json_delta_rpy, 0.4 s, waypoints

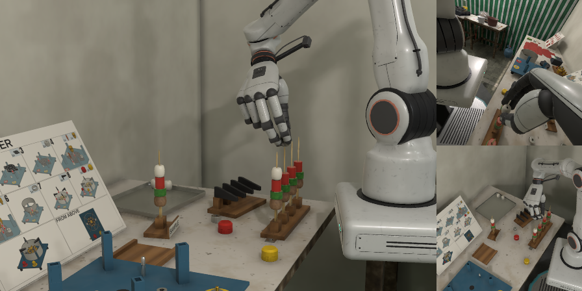R 310 -163 232, -31 8 -95, 26 97 0, 16, tips 21 47 177, 34 84 178, 9 85 178, -14 58 86, -31 57 78. Base. Camera 278 1291 522, 13 -97 -21, -99 -13 0

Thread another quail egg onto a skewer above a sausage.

{"arm": {"position": {"x": 0.5, "y": 0.1, "z": -7.9}, "rotation": {"roll": -0.1, "pitch": -0.1, "yaw": 0.0}, "grip": 0.01, "thumb": {"thumb_x": 0.2, "thumb_y": 3.2, "thumb_z": -0.9}, "index": {"index_x": -0.7, "index_y": -2.1, "index_z": -0.5}, "middle": {"middle_x": -0.2, "middle_y": -0.3, "middle_z": 0.4}, "ring": {"ring_x": -0.3, "ring_y": 0.3, "ring_z": -0.3}, "little": {"little_x": 0.6, "little_y": -0.1, "little_z": -0.1}}, "base": {"forward": -0.1, "left": 0.0, "turn_left": 0.0}}
